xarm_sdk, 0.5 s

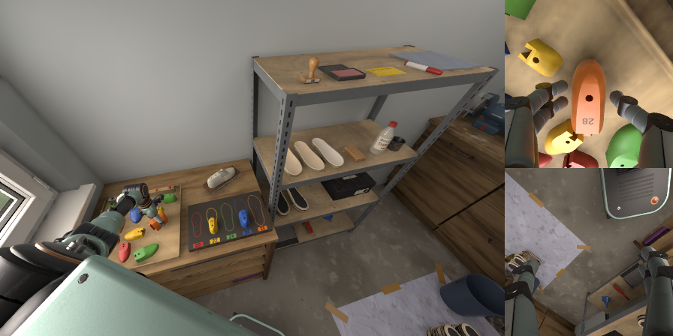R 182 -280 937, 1 -10 -99, 15 98 -10, 126, tips 0 -75 146, 12 74 147, -12 74 147. L 368 621 860, 0 -1 -100, -27 -96 1, 53, tips 0 36 145, 12 -35 147, -12 -35 146. Base. Camera 127 30 1680, 65 24 -72, 35 -94 0
right.set_servo_cartesian([181.8, -279.5, 937.3, -174.4, 1.4, 171.5])
right.set_gripper_position(850)
right.move_thumb(0.0, -74.9, 145.6)
right.move_index(11.5, 73.7, 146.7)
right.move_middle(-11.5, 73.7, 146.7)
left.set_servo_cartesian([368.0, 620.7, 860.2, 179.6, 0.2, -15.6])
left.set_gripper_position(359)
left.move_thumb(0.0, 35.7, 145.4)
left.move_index(11.5, -34.5, 146.9)
left.move_middle(-11.5, -34.8, 146.5)
base.move(0.0, 0.0, 0.0)

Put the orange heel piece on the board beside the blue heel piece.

right.set_servo_cartesian([181.9, -279.4, 937.3, -174.5, 1.4, 171.5])
right.move_index(11.5, 73.6, 146.8)
right.move_middle(-11.5, 73.6, 146.8)
left.set_servo_cartesian([367.4, 621.3, 859.8, 179.6, 0.2, -15.6])
left.set_gripper_position(286)
left.move_thumb(0.0, 30.7, 145.4)
left.move_index(11.5, -29.5, 146.9)
left.move_middle(-11.5, -29.8, 146.5)
base.move(-0.1, 0.1, 0.0)
